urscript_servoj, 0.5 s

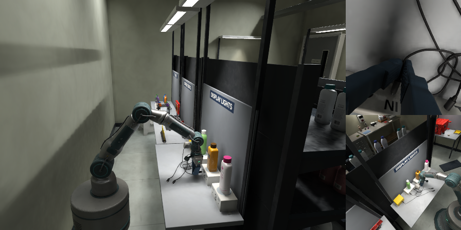R joints 43 31 93 5 56 -10, 466 -382 23, 5 4 -100, 58 81 6, 5. Torso joints 55. Base. Camera -543 -1043 776, 73 62 -29, 65 -76 2
servoj([0.7478, 0.5377, 1.6253, 0.0798, 0.9701, -0.1716])
rq_move(242)
set_torso([0.055])
set_base([0.000, 0.000, 0.0000])

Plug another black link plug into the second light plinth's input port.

servoj([0.7463, 0.5533, 1.5949, 0.0784, 0.9867, -0.1679])
rq_move(254)
